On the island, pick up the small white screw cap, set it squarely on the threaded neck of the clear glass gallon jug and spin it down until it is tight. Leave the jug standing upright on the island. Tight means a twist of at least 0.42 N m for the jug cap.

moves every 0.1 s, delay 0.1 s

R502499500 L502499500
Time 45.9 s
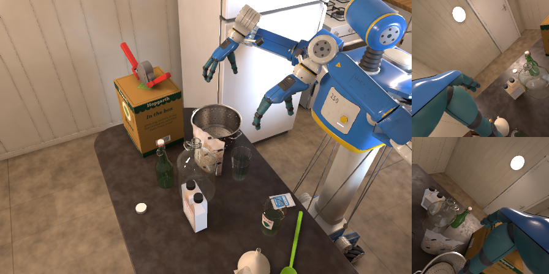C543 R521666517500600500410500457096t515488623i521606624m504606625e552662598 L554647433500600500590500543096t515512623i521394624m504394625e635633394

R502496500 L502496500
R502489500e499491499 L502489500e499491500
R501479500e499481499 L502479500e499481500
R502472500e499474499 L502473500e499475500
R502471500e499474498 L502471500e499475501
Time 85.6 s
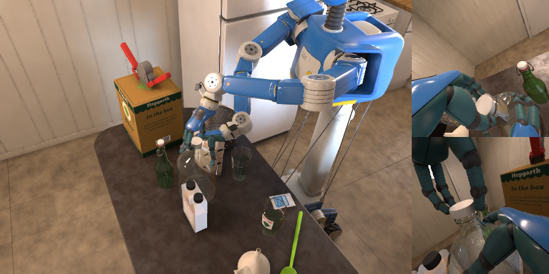C543 R497723465457552426414499550096t517478617i523607623m506616619e552672564 L497701464500600499561501579048t515485625i524423625m506422625e589637452

L501499501500502500500t500496499i500505500
Lt500495500i500505500m500504501
Ri498482504m500487504 L501499501500503500500t500501500i500505500m500504500
L501499501500513500500t500501500i500505500m500505500
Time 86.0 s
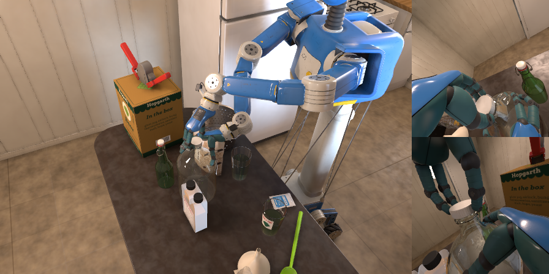C543 R497723465457552426414499550096t517478617i523607623m506616619e552672564 L497701464500600499563500578039t515482625i524428626m506427626e589637452

L501499501500525500500i500503500m500501500
L502499501501535500500t501482497i499507498m500506498
L502499501501539500500t502466491i498514496m500513495
L502499501500540500500t504456484i497521493m499520492e518505487
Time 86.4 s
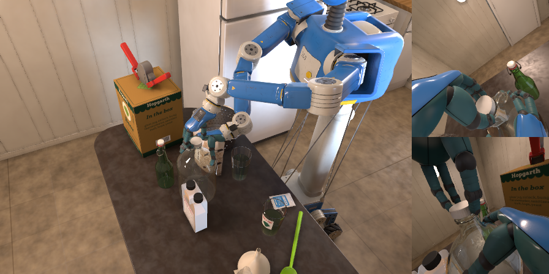C543 R496723465456552427414499551096t517478617i523607623m506616620e552672564 L497701465500600500588500547035t516480624i524430625m506429625e596639446

L501499501500541500500t503459484
L501498501500541500500t503458483i497523492m500521491
L501498500501541500500
L501499500501541500500
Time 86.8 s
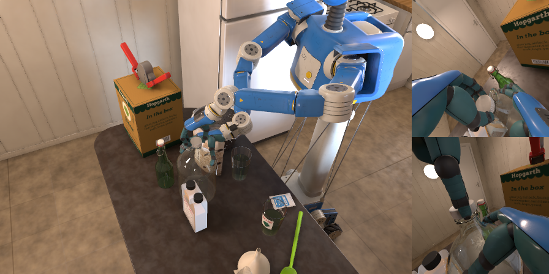C543 R496723465456552427414499551096t517478617i523606623m506616620e552672564 L497701465500600499600500501034t516479624i524430625m506430625e601642442

L501499501501542500500
L501498501500542500500
L502498501500541500500
L502499501500538500500e476516513
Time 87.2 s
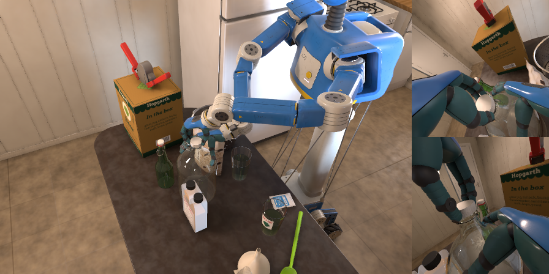C543 R496723465456552427414499551096t517478617i523606623m506616620e552672564 L497701464500600500586500449034t519479625i524430625m507430625e597651443

L502499502500534499500t498459483m498520492
L503498502500523499500
Lt492459483i497525492
hold
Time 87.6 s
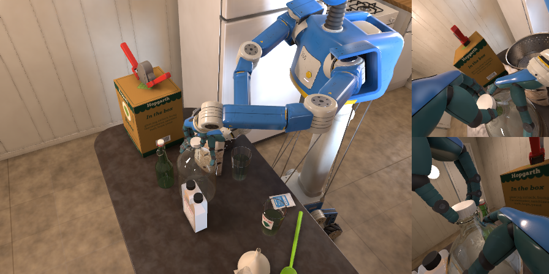C543 R496723465456552427414499551096t517478617i523606623m506616620e552672564 L497701464500600500562500421032t525478624i524430625m504432625e591653447

Lt489460484
hold
L503498501499505500500t488460484i498525492
L503498501499512500500
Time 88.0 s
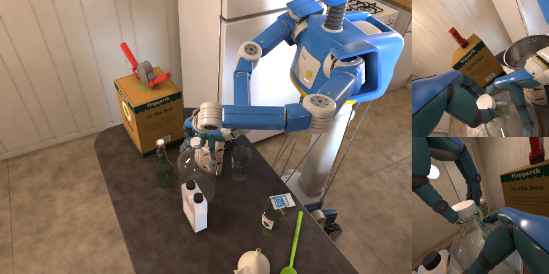C543 R496723465456552427414499551096t517478617i523606623m506616620e552672564 L497701465500600500561500421032t525478624i523429626m503432625e591654447

L503499501500513500500t487460483
L502499501500509500500
Lt485460483
hold
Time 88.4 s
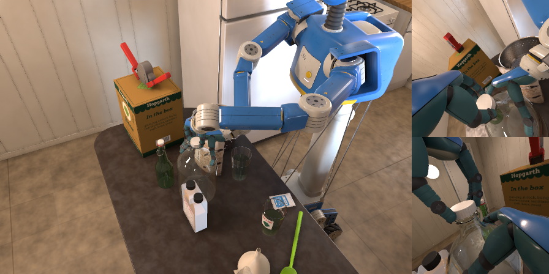C543 R497723465456552427414499551096t517478617i523606623m505616620e552672564 L497701464500600501553501415032t523478624i524429626m503432625e588655449

hold
Rt499504502i499492502m500494502 Lt493479495i499513497m501510497
Rt499500500i500499500m500500501 L502498501t501500500i500501500m500501500
Rt500498499i500502499m500502499 Lt501502500i500498500m500498500
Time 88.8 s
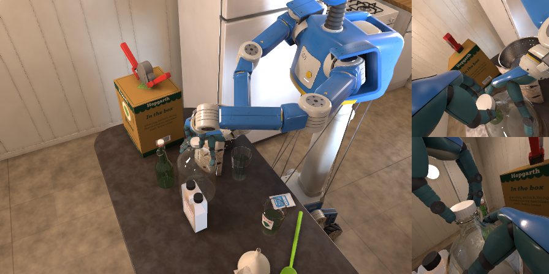C543 R497723465456552427414499551096t518477617i523607623m505617620e552672564 L497701465500600500552500415034t523479625i524428626m503432625e588655449

Rt500496498i500504498m500504497 Lt500503500i500496500m500496500
R502500500t500492495i499515490m499508492 Lt497509500i500490500m501489500
Rt496487488i498522482m499513487 L502498501499501500500t494521499i500478499m501475499
Rt497491491i498520483m498511489 Lt494520499i500481499m503476499
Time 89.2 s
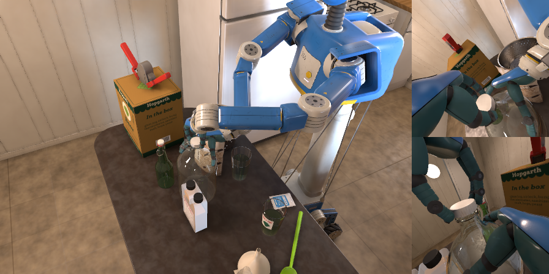C543 R497724464457552426413499550096t518471614i523617617m505623615e552672564 L497701464500600500551500414047t522485625i524421626m503424625e588655449

Rt498496495i499509492m499506495 Lt495513499m503486499
Rt500499498i499501499m499501500 Lt497504500i500497500m502497500
Ri500498502
Rm500499501
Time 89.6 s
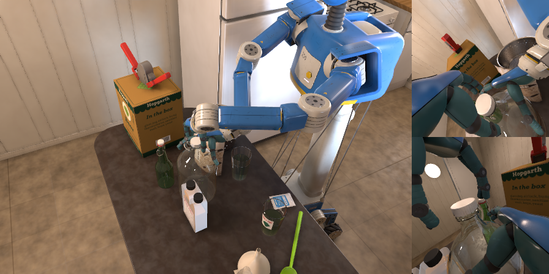C543 R497724464458552426413500549096t516464606i521630606m504631607e552672564 L497701464500600499551499414081t516501624i524405625m506406625e588654450

Ri500500501 Li500501500
R502497503 L501496502
R502495504 L501492502
R504491507 L502487501
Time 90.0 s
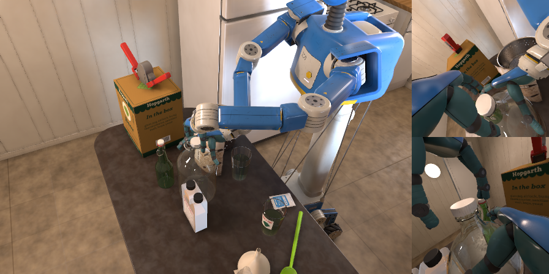C543 R497724465458552426413499549096t516463606i521630607m504631608e551671565 L497700464500600500551500414080t516501624i524406625m506406625e588654450

R506488511 L505481499
R509484515e487485513 L511477496
R512479520e485473515 L518475491
R515475526e483468519 L528478483
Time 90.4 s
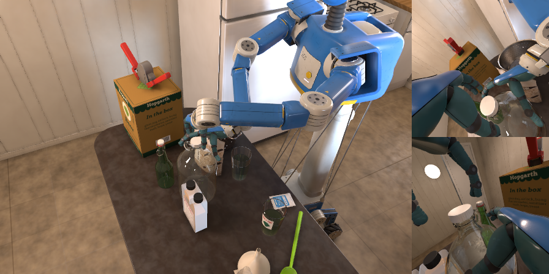C543 R499719468458552426413499549096t516463606i521630607m504631608e546665570 L499694463500600499551499414080t516501624i524406625m506406625e591651448

R518471531 L537480476e530488481
R521469534 L544484471
R522466535 L546485470
R521469535 L545488471
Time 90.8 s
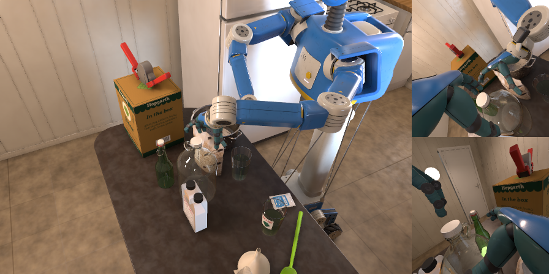C543 R507707481458552426413499549096t516463606i521630607m504631608e539653580 L515687452500600499551500414080t516501624i524406625m506406625e605647440

R518473531 L540489474
R514479524 L531492480
R509484518 L521494487
R505490511 L512496493
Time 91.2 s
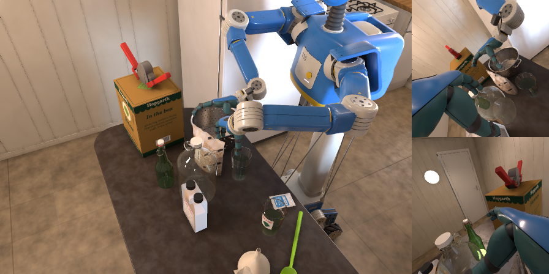C543 R512700490458552426413499549096t516463606i521630607m504631608e536645588 L527684444500600499551500414080t516501624i524406625m506406625e617645436

hold
R501498502 L502498500
hold
hold
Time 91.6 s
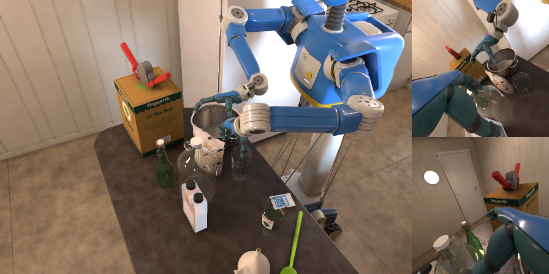C543 R513698492458552426413499549096t516463606i521630607m504631608e536645589 L529684442500600499551500414080t516501624i524406625m506406625e618645435

hold
hold
hold
L501499502
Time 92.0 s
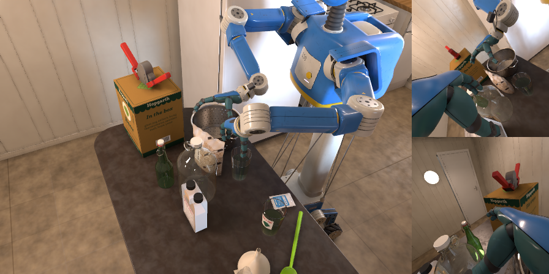C543 R513698492458552426413499549096t516463606i521630607m504631608e536645589 L529683442500600499551500414080t516501624i524406625m506406625e618645435

hold
hold
hold
hold
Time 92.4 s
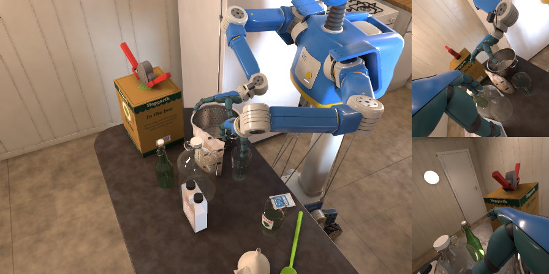C543 R513698492458552426413499549096t516463606i521630607m504631608e536645589 L529684442500600499551499414080t516501624i524406625m506406625e618645435

hold
hold
hold
hold
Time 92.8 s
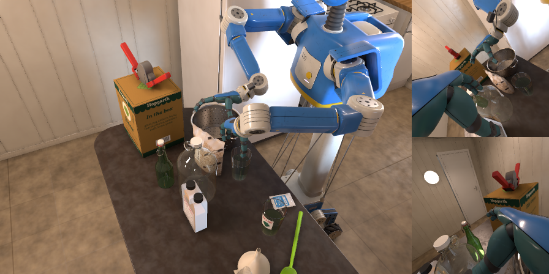C543 R513698492458552426413499549096t516463606i521630607m504631608e536645589 L529684442500600499551499414080t516501624i524406625m506406625e618645435

hold
hold
hold
hold
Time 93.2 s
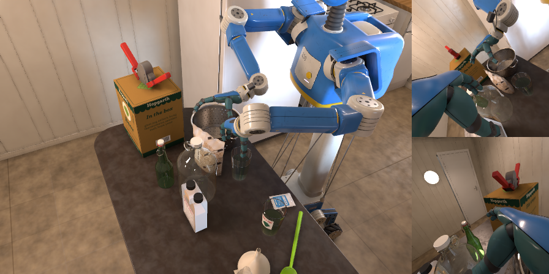C543 R513698492458552426413499549096t516463606i521630607m504631608e536645589 L529684442500600499551499414080t516501624i524406625m506406625e618645435

done
